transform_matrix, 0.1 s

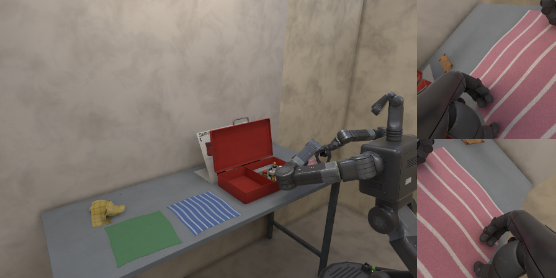R 468 -123 17, 0 -1 -100, 97 25 -1, 32, tips 14 24 125, 24 70 125, 6 71 125, -10 40 66, -21 39 59. L 468 89 16, 0 0 -100, -97 24 0, 32, tips 15 -23 124, 24 -70 125, 6 -71 125, -10 -41 66, -22 -39 60. Base. Camera -538 1387 782, 79 -50 -34, -54 -84 -1
right matrix: -0.253 0.967 -0.004 0.468 0.967 0.253 -0.008 -0.123 -0.007 -0.006 -1.000 0.017; gripper: 0.032; thumb: 0.014 0.024 0.125; index: 0.024 0.070 0.125; middle: 0.006 0.071 0.125; ring: -0.010 0.040 0.066; little: -0.021 0.039 0.059
left matrix: -0.244 -0.970 0.002 0.468 -0.970 0.244 0.002 0.089 -0.002 -0.001 -1.000 0.016; gripper: 0.032; thumb: 0.015 -0.023 0.124; index: 0.024 -0.070 0.125; middle: 0.006 -0.071 0.125; ring: -0.010 -0.041 0.066; little: -0.022 -0.039 0.060
base: 0.000 0.000 0.000

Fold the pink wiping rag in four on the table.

right matrix: -0.253 0.967 -0.004 0.468 0.967 0.253 -0.008 -0.122 -0.007 -0.006 -1.000 0.016; gripper: 0.030; thumb: 0.015 0.027 0.125; index: 0.024 0.068 0.125; middle: 0.006 0.069 0.125
left matrix: -0.244 -0.970 0.001 0.468 -0.970 0.244 0.001 0.090 -0.002 -0.001 -1.000 0.015; gripper: 0.030; thumb: 0.015 -0.026 0.124; index: 0.024 -0.068 0.125; middle: 0.006 -0.069 0.125; little: -0.021 -0.039 0.059
